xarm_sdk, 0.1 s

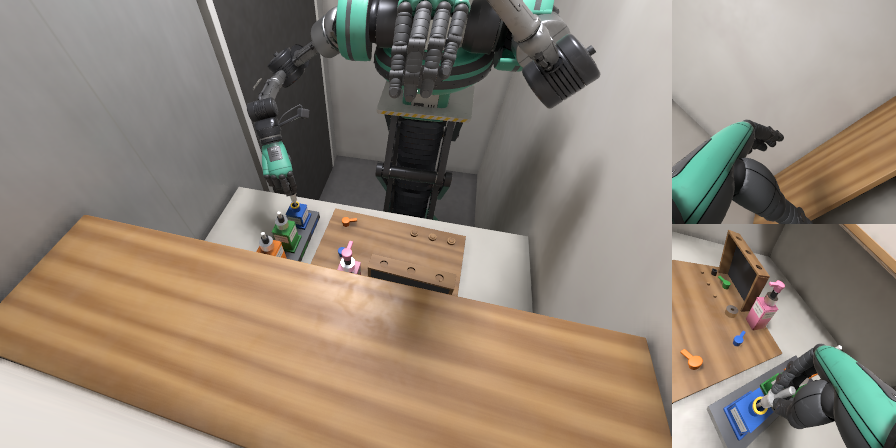R 390 -318 178, 0 5 -100, 87 49 2, 1, tips 14 38 124, 24 54 126, 6 55 125, -10 41 59, -22 40 53. L 582 2 624, 50 0 -87, -87 0 -50, 96, tips 15 12 123, 21 -106 124, 4 -106 125, -13 -107 122, -28 -104 102. Base. Camera 980 46 855, -57 -23 -78, -28 96 -8
right.set_servo_cartesian([389.5, -318.0, 177.8, 178.7, -2.4, 119.6])
right.set_gripper_position(10)
right.move_thumb(13.6, 38.3, 124.3)
right.move_index(23.6, 54.3, 125.5)
right.move_middle(5.7, 54.6, 125.0)
right.move_ring(-9.9, 41.5, 58.9)
right.move_little(-21.8, 40.4, 53.5)
left.set_servo_cartesian([582.3, 1.6, 624.3, -150.3, 0.0, -89.8])
left.set_gripper_position(850)
left.move_thumb(15.1, 12.0, 123.1)
left.move_index(21.1, -105.6, 124.2)
left.move_middle(4.0, -106.2, 125.3)
left.move_ring(-12.5, -106.9, 121.5)
left.move_little(-28.1, -104.4, 102.2)
base.move(0.0, 0.0, 0.0)

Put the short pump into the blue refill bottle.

right.set_servo_cartesian([390.0, -317.7, 165.3, 178.6, -2.3, 119.6])
right.set_gripper_position(0)
right.move_thumb(13.7, 44.3, 122.4)
right.move_index(22.8, 51.2, 125.0)
right.move_middle(6.1, 52.0, 123.9)
right.move_ring(-10.0, 41.6, 59.0)
right.move_little(-21.1, 40.4, 54.3)
left.set_servo_cartesian([582.3, 1.9, 624.3, -150.3, 0.0, -89.8])
left.move_thumb(15.0, 12.0, 123.1)
